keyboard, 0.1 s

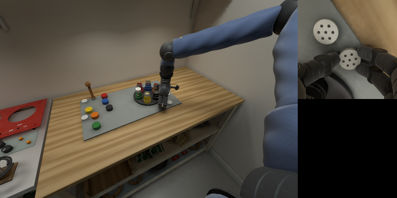R 97 542 600, 0 100 -1, -21 -1 -98, 25, tips 0 -23 175, 15 25 177, -15 25 177. Base. Camera 1434, 0 64 77, 100 0 0

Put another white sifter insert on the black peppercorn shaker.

> r8 x15
